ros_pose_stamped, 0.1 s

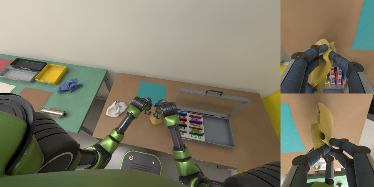R 431 -37 1049, -5 21 -98, -100 0 5, 0, tips 0 -1 143, 12 13 144, -12 6 149. L 462 15 997, -4 -22 -97, 98 -18 0, 0, tips 0 6 146, 12 -6 147, -12 -6 148. Base. Camera 100 13 1825, 52 10 -85, 19 -98 0
right_pose: {position: {x: 0.4306, y: -0.0375, z: 1.0487}, orientation: {x: -0.703, y: 0.703, z: 0.091, w: 0.058}}
right_gripper: {position: 0.0000}
right_thumb: {thumb_x: 0.0000, thumb_y: -0.0012, thumb_z: 0.1433}
right_index: {index_x: 0.0115, index_y: 0.0128, index_z: 0.1440}
right_middle: {middle_x: -0.0115, middle_y: 0.0062, middle_z: 0.1492}
left_pose: {position: {x: 0.4620, y: 0.0148, z: 0.9966}, orientation: {x: 0.764, y: 0.635, z: -0.087, w: 0.074}}
left_gripper: {position: 0.0000}
left_thumb: {thumb_x: 0.0000, thumb_y: 0.0062, thumb_z: 0.1456}
left_index: {index_x: 0.0115, index_y: -0.0064, index_z: 0.1471}
left_middle: {middle_x: -0.0115, middle_y: -0.0059, middle_z: 0.1477}
base: {forward: 0.0000, left: 0.0000, turn_left: 0.000}

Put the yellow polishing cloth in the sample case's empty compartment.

right_pose: {position: {x: 0.4305, y: -0.0376, z: 1.0489}, orientation: {x: -0.703, y: 0.703, z: 0.091, w: 0.057}}
right_thumb: {thumb_x: 0.0000, thumb_y: 0.0084, thumb_z: 0.1383}
right_index: {index_x: 0.0115, index_y: 0.0119, index_z: 0.1440}
right_middle: {middle_x: -0.0115, middle_y: -0.0115, middle_z: 0.1405}
left_pose: {position: {x: 0.4607, y: 0.0163, z: 0.9980}, orientation: {x: 0.762, y: 0.638, z: -0.087, w: 0.074}}
left_thumb: {thumb_x: 0.0000, thumb_y: -0.0242, thumb_z: 0.1257}
left_index: {index_x: 0.0115, index_y: 0.0175, index_z: 0.1335}
left_middle: {middle_x: -0.0115, middle_y: 0.0201, middle_z: 0.1329}
base: {forward: 0.0000, left: -0.0001, turn_left: 0.000}
